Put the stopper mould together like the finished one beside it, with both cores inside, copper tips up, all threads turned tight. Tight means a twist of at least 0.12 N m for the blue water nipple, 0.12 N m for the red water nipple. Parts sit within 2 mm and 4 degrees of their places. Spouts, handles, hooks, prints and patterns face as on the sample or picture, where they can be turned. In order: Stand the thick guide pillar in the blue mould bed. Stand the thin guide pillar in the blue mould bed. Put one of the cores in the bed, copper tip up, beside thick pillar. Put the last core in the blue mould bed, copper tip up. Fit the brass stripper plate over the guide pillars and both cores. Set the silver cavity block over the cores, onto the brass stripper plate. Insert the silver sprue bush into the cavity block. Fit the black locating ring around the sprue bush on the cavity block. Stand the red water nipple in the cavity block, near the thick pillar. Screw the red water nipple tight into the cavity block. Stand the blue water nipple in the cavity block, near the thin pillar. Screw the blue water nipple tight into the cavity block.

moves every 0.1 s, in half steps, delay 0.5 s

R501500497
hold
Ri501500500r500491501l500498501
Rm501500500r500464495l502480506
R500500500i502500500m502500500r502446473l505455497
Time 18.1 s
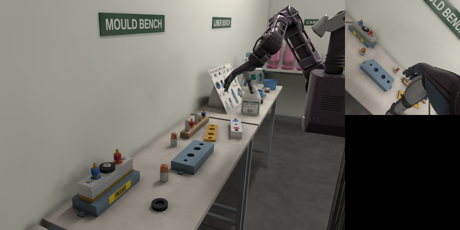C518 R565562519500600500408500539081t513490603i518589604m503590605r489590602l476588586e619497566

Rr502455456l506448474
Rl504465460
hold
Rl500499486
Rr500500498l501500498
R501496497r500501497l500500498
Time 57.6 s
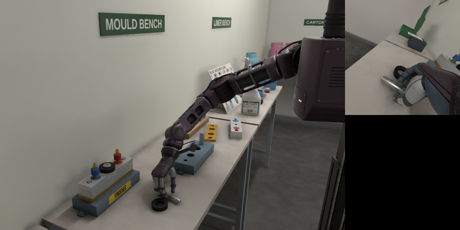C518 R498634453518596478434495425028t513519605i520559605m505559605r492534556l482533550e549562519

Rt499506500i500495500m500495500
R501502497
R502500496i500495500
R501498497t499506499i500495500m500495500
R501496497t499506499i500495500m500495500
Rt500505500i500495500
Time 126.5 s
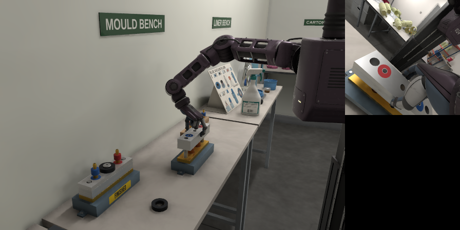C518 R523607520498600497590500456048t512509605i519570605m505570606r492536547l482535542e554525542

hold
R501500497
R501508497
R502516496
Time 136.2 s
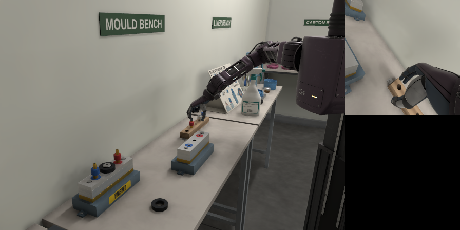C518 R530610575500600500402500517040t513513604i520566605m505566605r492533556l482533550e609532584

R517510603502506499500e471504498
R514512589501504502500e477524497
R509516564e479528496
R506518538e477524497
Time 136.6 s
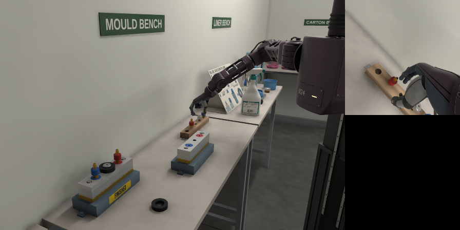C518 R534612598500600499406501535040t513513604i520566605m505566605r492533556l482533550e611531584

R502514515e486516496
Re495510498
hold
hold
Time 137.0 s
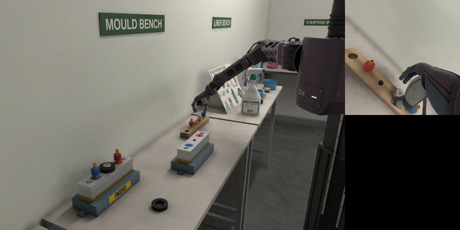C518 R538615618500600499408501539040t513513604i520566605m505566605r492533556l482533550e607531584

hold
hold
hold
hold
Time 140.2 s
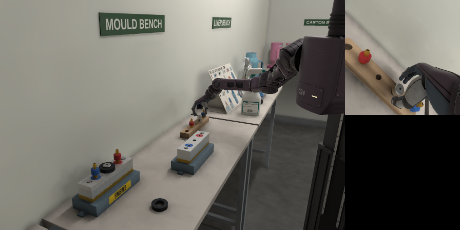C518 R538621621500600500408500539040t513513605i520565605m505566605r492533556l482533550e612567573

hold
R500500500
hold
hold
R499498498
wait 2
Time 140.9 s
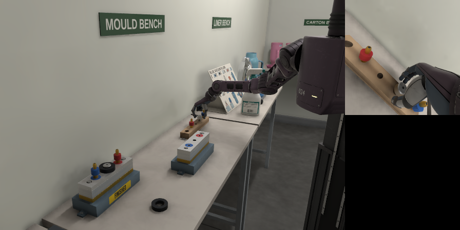C518 R538623621500600500408500539039t513514605i520565605m505566605r492533556l482533550e611567573

Rt500505500i500496500m500496500
Ri500495500
Rm500495500
Rt500504500i500496500m500496500
Rt500504500i500496500m500496500
Rt500504500i500496500m501496500
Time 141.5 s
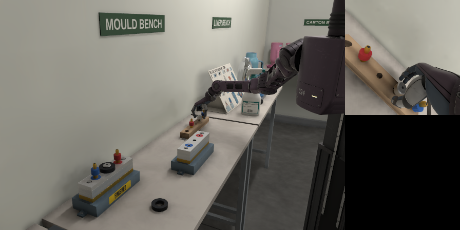C518 R538624622500600500408500539039t513514605i520565605m505566605r492533556l482533550e611567573

Rt500504500i500496500m501496500
Rt499505500i500496500m500495500
Rt499500500i500496500m500501500
Rt500505499i500499500m500498500r500500499
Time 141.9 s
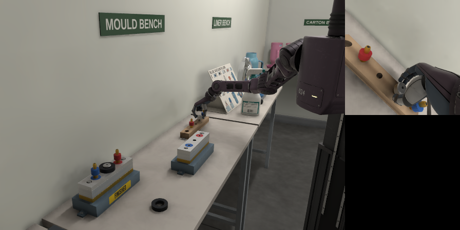C518 R538624622500600500408500539028t513519605i520559605m505560605r492533556l482533550e611567573

Rt501512497i500497499m500495498r500500498l500500499
Rt502519494i499494498m499491497r500500497l500500498
R501498497i499492497m499491496l501500498
R501486497t502518494i499491497m499489496r500500497l501500498
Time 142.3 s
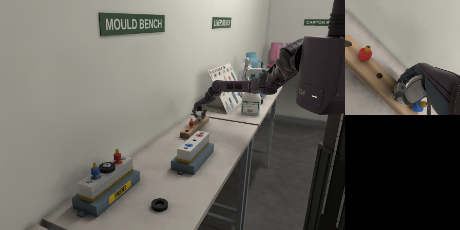C518 R537623622500600500408500539022t513521605i520556605m505557606r492533556l482533550e611567573

R500470496m500489496l501501498
R497458490r500500498l500500498
R497458479i498492498r500500498l500500498
R494462453
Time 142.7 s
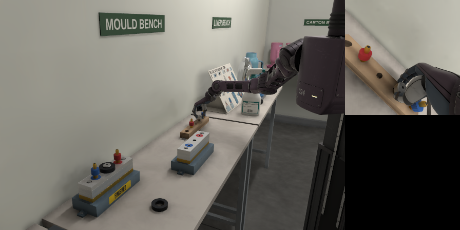C518 R538624622500600500408500539020t513523604i520555605m505557605r492533554l482533548e611567573

R489468424r500500498l500500498
R486472398e533516488
R484474387e526522485
R482472384r500501499l500501499e517520486
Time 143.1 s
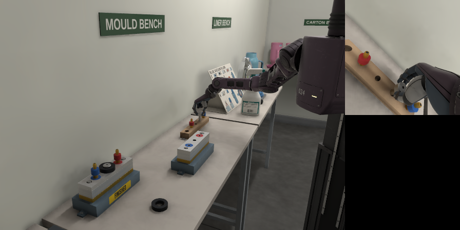C518 R537618621500600500408500539019t513524604i521554605m505557605r492533551l482533546e612566574

R481472382e506516487
R481474382e498504497
R482474384e491490508
R485478400t501517495r499501499l500501499e487478517
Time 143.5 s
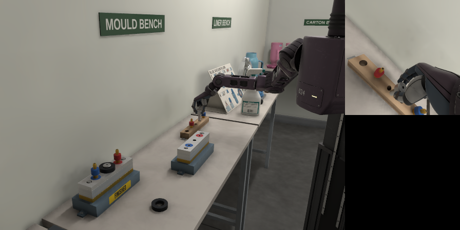C518 R535612606500600500408500539019t513524604i520555605m505557605r492533549l482533544e619566573

R488482422e483472519
R491484439500500500500e480450530
R490482437e462392554
R487480416r500501499e427356558
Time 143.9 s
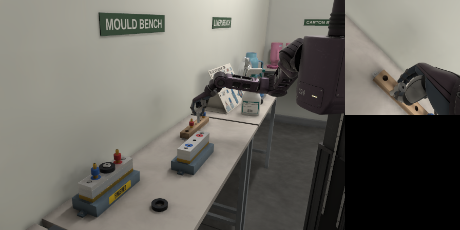C518 R532607583500600500408500539019t513524604i520555605m505557605r492534548l482534543e621569571

R484478390e394356540
R482476379e376382513
R479474378
R480476380
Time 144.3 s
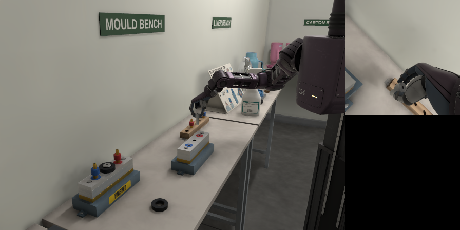C518 R530603568500600501408499539019t513523604i520554605m505557605r491535547l482535543e618563575

R482480384
R486494393e384476446
R487506408e412510451
R493520439
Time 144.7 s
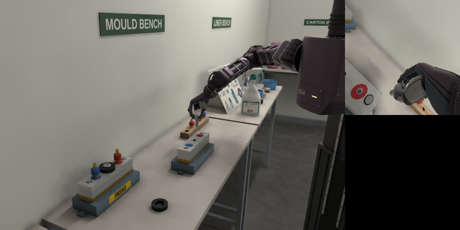C518 R527599547500600501408500539019t513523604i520554605m505557605r491536547l482535542e600537583

R496522468
R500516488
hold
Rt500518494
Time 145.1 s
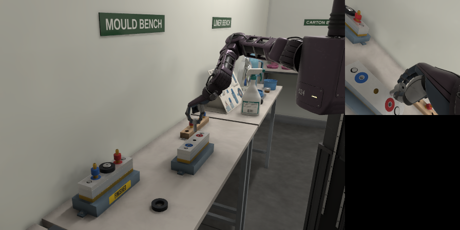C518 R524597525500600501408500539019t513523604i520554605m505557605r491536547l482535542e572523574

hold
hold
R502506495501500502500
R503512494
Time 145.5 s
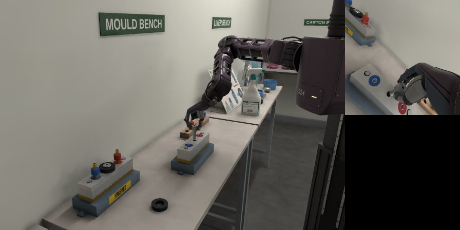C518 R523601520500600500408500539019t513523604i520554605m505557605r491536547l482535542e563526568

R503516494499500503500
R502516496
R502514499
R503514501
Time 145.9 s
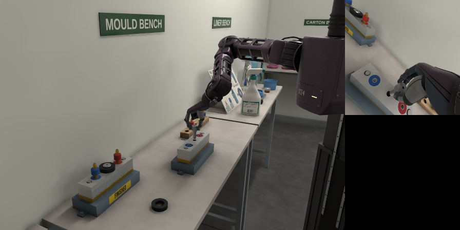C518 R523601520500600500408500539019t513523604i520554605m505557605r491536547l482535542e563526568

R503514501502500499500
hold
hold
hold
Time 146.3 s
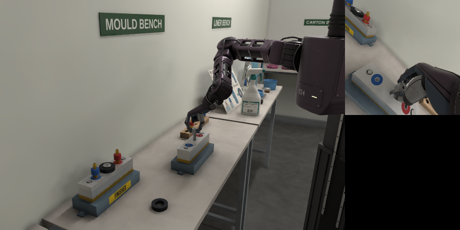C518 R523604519498600500408499539019t513524604i520554605m505557605r491536547l482535542e562528567

R502504499t500513496i499494498m500492497
R502502499t500504499i500498499m500497499
R502500499t500499500i500501500m500501500
R502496499t500497500i500504500m500503500
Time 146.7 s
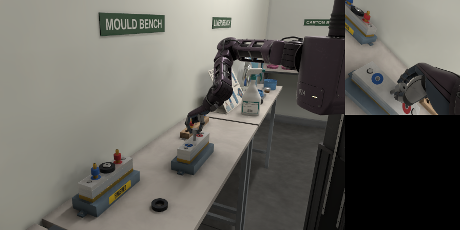C518 R523605519498600500408498539019t513524604i520554605m505557605r491536547l482535542e562528567

R500486500t500495500i500505500m500505500
R500476500499500498500t500494500i500507500m500506500r500500503l500499503
R498470501t500496500m500503500r500499503
R498474501t500498500r500498506l501498505
R499482498r500500504l500499502
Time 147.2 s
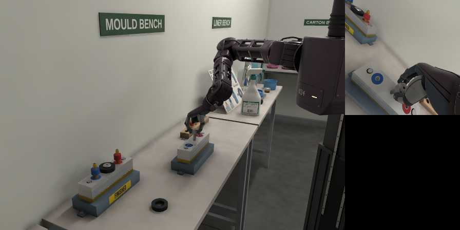C518 R523605519499600500408499539022t513522604i520555605m505558605r491536547l482535542e562528567

Rm501499500r500500503
R501498497r500500502l500500501
Rr500500502
hold
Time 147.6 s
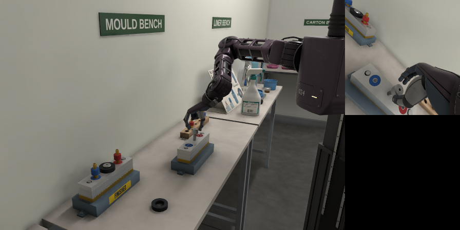C518 R523600520499600500408500539033t513516604i520562605m505563605r492535550l482534546e564526569

Rr500500501l500500501
Rl500500501
Rr500499501l500500501
Rl501500501
Rt500505500i500496500m500495500l501500501
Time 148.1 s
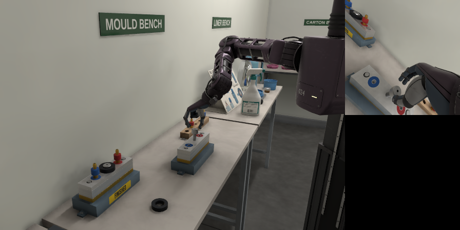C518 R523599520500600500408500539033t512516604i520562605m506562605r492534554l482533548e564526569

R502500499
Rm500495500
Rt500504500i500496500m500495500
R502500499t500504500i500496500m500495500
Rt500504500m500495500
R500500500t500504500i500496500m500495500
Rt500504500i500496500m500495500
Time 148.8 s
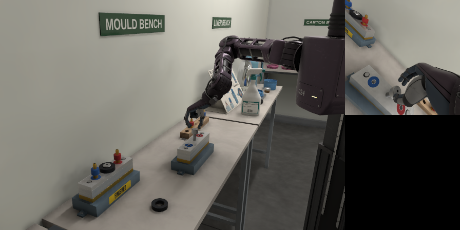C518 R523599520500600500408500539026t513520604i520559605m506558605r492534555l482533549e564526569

R502500499t500504500m500495500
R502500499t500504500i500496500m500495500
Rt500504500i500496500m500495500
R502500499t500504500i500496500m500494500
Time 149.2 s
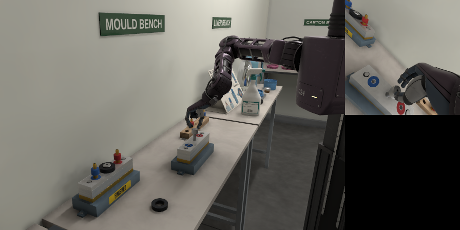C518 R523599520500600500408500539017t513524604i520555605m506552605r492534555l482533549e564526569

R502504499t500504500i500496500
R503510498t500504500i500496500
R503516498t500505500i500496500
R504520500i500495500
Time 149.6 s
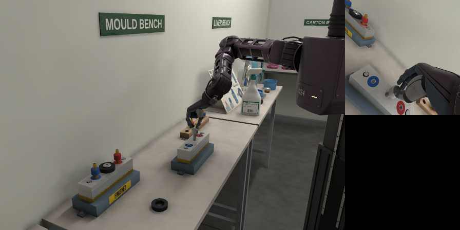C518 R523599520500600500408500539007t513529604i520551605m506547605r492534555l482533549e565526569

R503526501501500497500t500503499i499499500m499498499
R503530501t500510496i499496498m499496497r500500498l500500499e489504493
R503532501t501516494i498494497m499493496l500500498
R502532499t501515494r500500497
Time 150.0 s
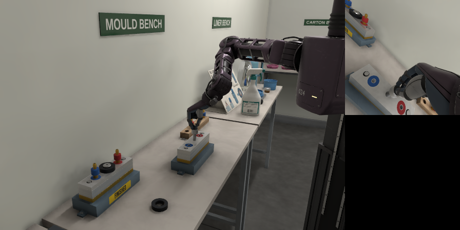C518 R523600520499600500408499539000t513533604i520546605m506542606r492534555l482533549e565527569

R502532499l501500498
R503534501r500500498l501500498
R503534501r500500498e496518498
R503532501r500500498l500500498e498524497
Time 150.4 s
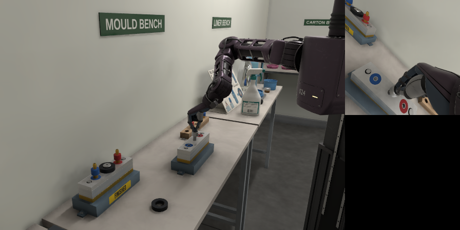C518 R523604520500600500408500538000t513536604i520543604m505541605r492534554l482533549e563527568

R503528501r500500498l500500498
Rr500500498
Rr500500498l500501498
Rr500501498
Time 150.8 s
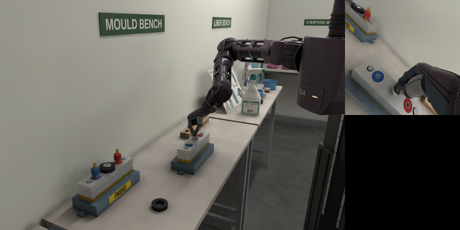C518 R523607520500600500408500538000t513537604i520543605m505540605r492533552l483533547e562529567

hold
R503526501m499495497
R503520501t500501499i500504501m500505501r500500501l500500501
R502510499t499479503i502521503m501521503r500501504l500499503
R501500497t499464501i501532501m501536501r500500504l500499506
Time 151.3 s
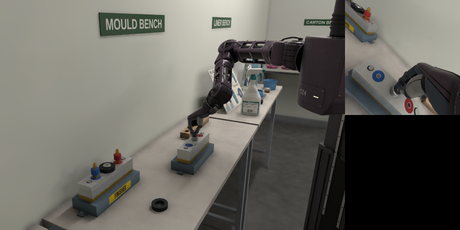C518 R523608520499600500408499538000t513538603i520543605m505540604r492533549l482534544e562531567

R498490497t500461501i501535501m500534501
R493490483500498500500t500472498i499526498m499527498r500500502
R488490467501496502500t500489498i499510498m500510498r500500502
R480500445500494500500t500498499i499502499m500503499l500500501
R471506424500490500500t500501500r500500502
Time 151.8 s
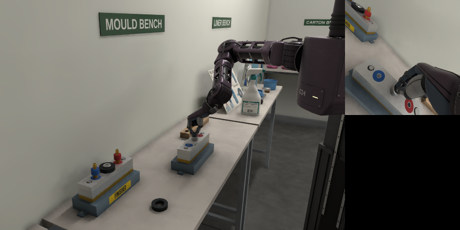C518 R524608520500600500408500539018t513524606i521556607m506555606r492534551l482533546e563531567

R464512408500488500500m500499501e434508427
R459514399500486500500e432508412
R459514395500486500500e438506411
R458514393500484500500e446510409
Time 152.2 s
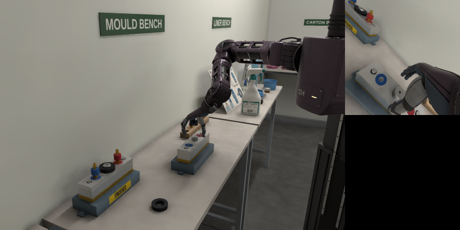C518 R522606516500600500407500537069t513499604i520580605m505580605r492534553l482533549e560530566

R459516392500486500500e455518408
R459516395501486502500e463518411
R459514395499486503500e470516411
R460514394498484501500e477516410
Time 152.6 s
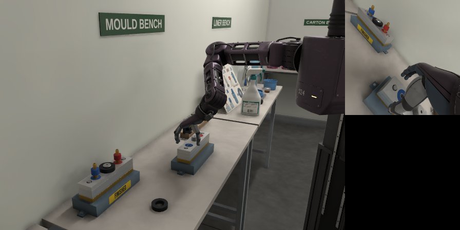C518 R514609498501600500404500529067t513500604i520579605m505579605r492534555l482533550e548532552

R460514394498484501500e483520409
R460518396500486500500e489520407
R461524398501486502500e496528403
R463534402499486503500e504536406
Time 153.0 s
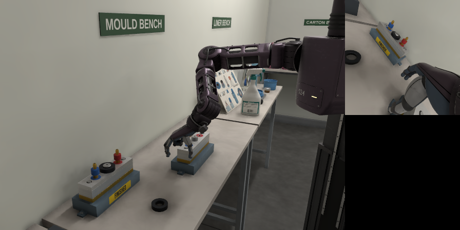C518 R506612477500600501402500520067t513500604i520579605m505579605r492534555l482533550e538534533

R470546418498488501500e511544413
R476554442498492501500
R488550467
R495538487501498502500
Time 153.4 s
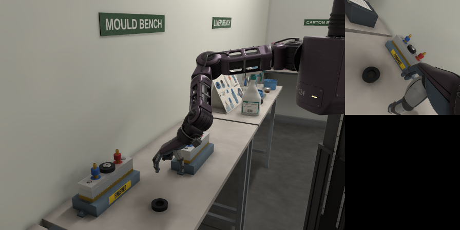C518 R497616456501600501400501510067t513500604i520579605m505579605r492534555l482533550e534538514

R498520497
R500508500
hold
hold
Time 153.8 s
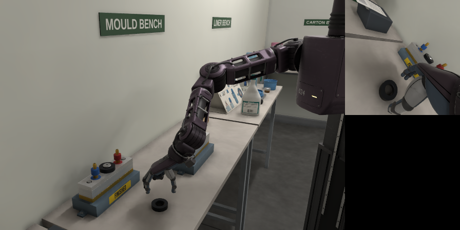C518 R491625441501600500400501502067t513500604i520579605m505579605r492534555l482533550e536546497

hold
hold
hold
R504500500
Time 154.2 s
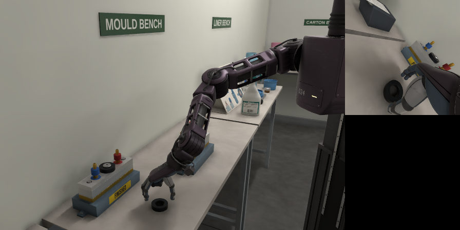C518 R491629440500600501400500502067t513500604i520579605m505579605r492534555l482533550e538550494

hold
hold
R503498501
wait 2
R501510497t500501500i500499500m500499500
R500522496
R502530496
R503526498
R502516499
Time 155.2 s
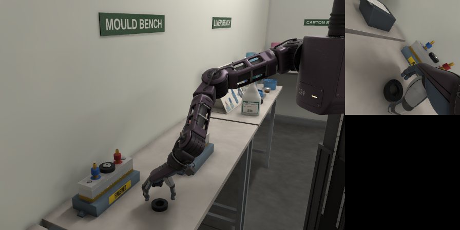C518 R491629441500600501400500502067t513500604i520579605m505579605r492534555l482533550e538550494

hold
R502500499
hold
hold
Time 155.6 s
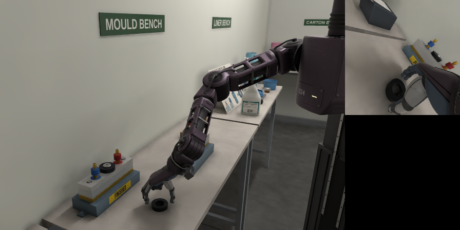C518 R491633440500600501400500502065t513500604i520578605m505578605r492534555l482533550e539553492

Rt500506500i500493500m500495499
Rm500495499
Rt500506500i500493500m500495500
Rt500506500i500494500m500495500
Rt500505500i500494500m500495500
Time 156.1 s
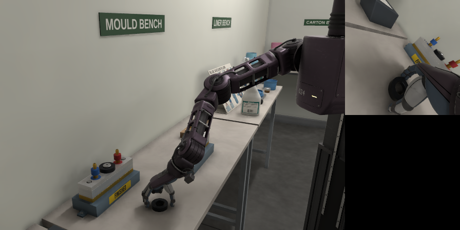C518 R491635440500600501400500502065t513501604i520578605m505578605r492534555l482533550e540555492

Rt500505500i500494500m500495500
Rt500499500i500500501m500495500
Rm500498500
Rt500507500i500497500
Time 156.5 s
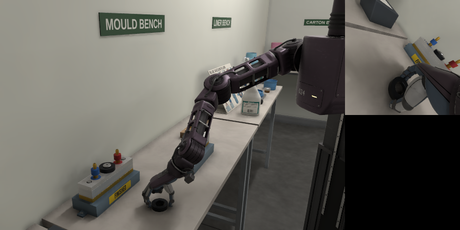C518 R491635440500600501400500502052t513507604i520571605m505572605r492534555l482533550e540555492

Rt500515499i500493499m500496499r500500498l501500498
Rt501520498i500491499m500494499
Rt501518498m500493499r500500498
R503490501i499491499m500492499r500500498l500500498
R505476504i499490499r500500498
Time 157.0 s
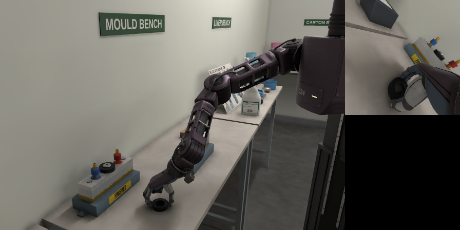C518 R491635440500600501400500502050t513506604i520569606m505568605r492534555l482533550e540555492

R509458520498502501500r500500498l500500498
R519446542498504501500e475452562
R529442567500508500500m500492498r500500498l501501498e476444580
R538446587500510500500e483448592
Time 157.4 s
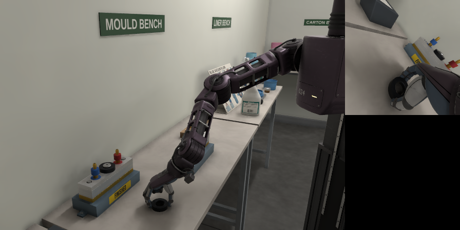C518 R491635440500600501400500502046t513510604i521568605m505569605r492534553l482533548e540555492

R542450598502512499500e494454602
R545456603502512499500t502518498r499500498l500500498e503458606
R546460605502512499500e511464600
R546462605500512500500e519466602
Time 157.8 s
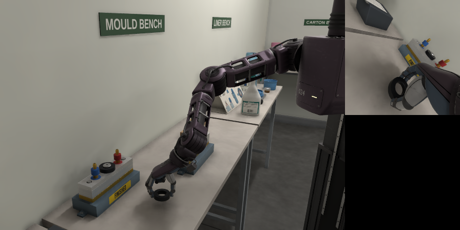C518 R493627446500600500400500504046t513509605i520568605m505568605r492534551l482533546e537549499

R546462605500512500500e527468600
R546462605501510497500i498491499r500501499l500501499e536468604
R545460603501510497500e544470597
R545460603502512499500e552474597
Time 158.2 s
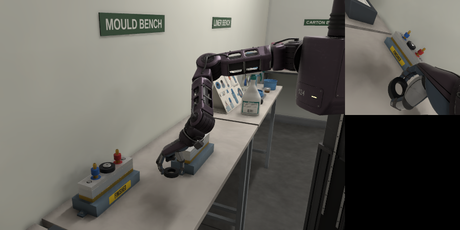C518 R501617465499600500401499511046t513509605i520568605m505568605r492534549l482534544e535540518

R546462605502512499500e563474600
R547466607502512499500r500501500e576480602
R544474602500512500500e582488592
R540486590500510500500e580496576
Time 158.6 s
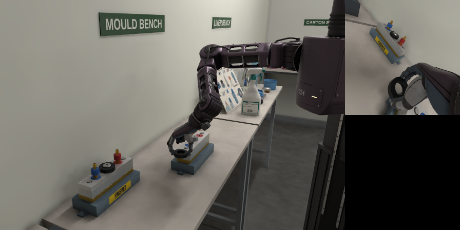C518 R509610486500600500402500519046t513509605i520568605m505568605r491534547l482535543e540533538

R531504567502508499500
R519518542
R508522518
R503514505
